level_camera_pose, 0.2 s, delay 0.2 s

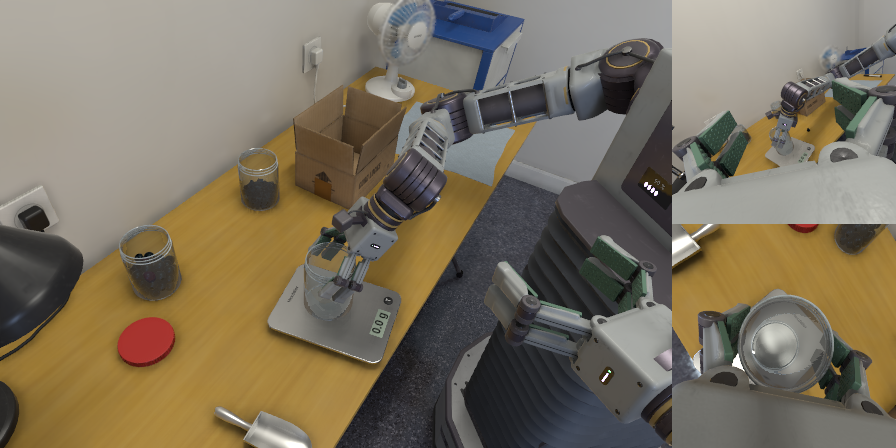R 19 620 541, -54 83 -11, -21 0 98, 89. L 228 337 312, -36 7 93, 93 3 36, 112. Camera 731, 4 68 73, 100 -5 0
R505655385446583489479500598089 L557584328464507593593503536112

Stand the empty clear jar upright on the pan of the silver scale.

R505656385446583489479500598085
